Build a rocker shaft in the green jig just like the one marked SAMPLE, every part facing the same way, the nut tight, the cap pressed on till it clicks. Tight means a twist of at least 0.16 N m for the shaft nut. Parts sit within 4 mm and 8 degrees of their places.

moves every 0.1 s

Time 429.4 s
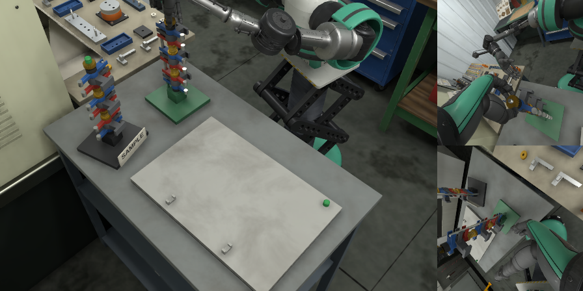C551 R464709565552516416459591492096t515488623i521606624m504606625r487607622l472604602e501712666 L460684521499600500506501400026t515473624i524433626m506432625r490458556l478458551e532672486

L500500506500497500500t500493498i500504499m500503499r500499500
L500499505500483500500t500501500i500499500m500499500r500501500e512500475
L500499503500467500500i500498500r500501500e522498458
L501500501500456500500t501500500i500497500m500498500
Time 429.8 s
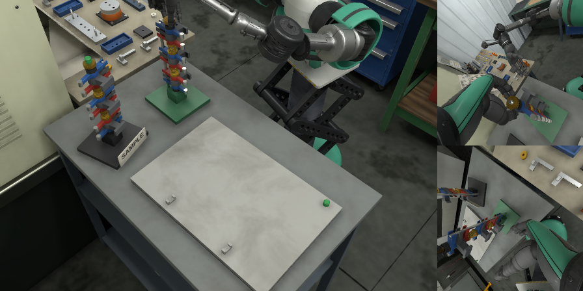C551 R464709565552516416459591492096t515488623i521606624m504606625r487607622l472604602e501712666 L460684523500600499537499407030t514477624i524432625m506432625r490458556l478458551e536672478

L501500501500451500500t502500500i500497500m500497500
L501499501500448501500t501503500i500495500m500495500r500500501e529480475
L500499501500446501500t501505500i500495500m500495500r500501504l500501501
L500499500500446501500t500504500m501497500r500501503l501502505
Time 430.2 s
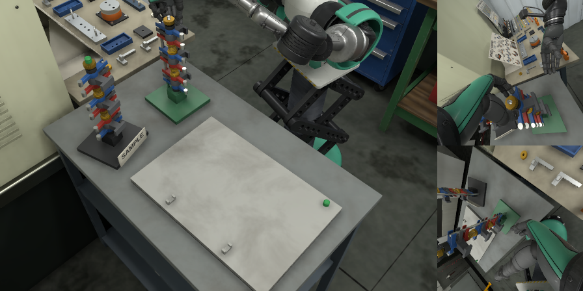C551 R464709565552516416459591492096t515488623i521606624m504606625r487607622l472604602e501712666 L460685523500600499586499449037t515479624i524427625m506427625r490459557l478458551e547664468

L500499500500447501500r500501506l500502504e515466514
L500499500500447500500l501501506
L500499500500446500500r500501503
L500499500500446500500r500500502l501501503e495475543
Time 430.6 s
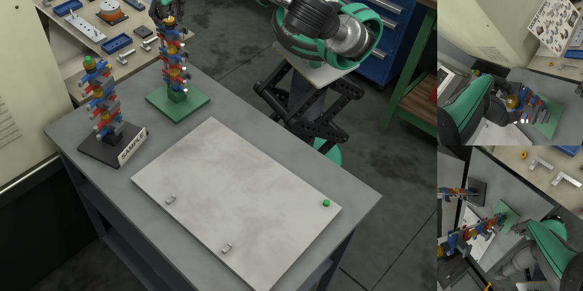C551 R464709565552516416459591492096t515488623i521606624m504606625r487607622l472604602e501712666 L460685523501600500595500532041t515481624i524426625m507426625r490460563l479460558e551652476

L499499500499446500500r500500502l500500502
L500498500499446500500l500500501e479497550
L500499500499446500500r500500502e468516545
L501500500499457499500
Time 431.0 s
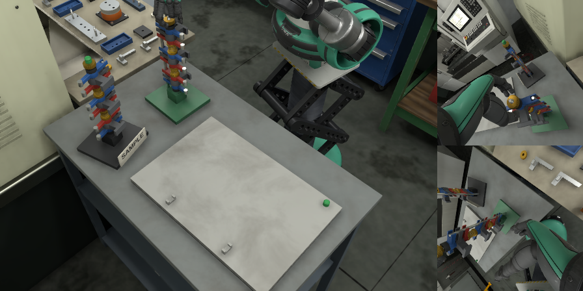C551 R464709565552516416459591492096t515488623i521606624m504606625r487607622l472604602e501712666 L460684523500600500547500589041t515481624i524426625m507426625r490460566l479461559e543650495

L501501501499478499500
hold
hold
hold
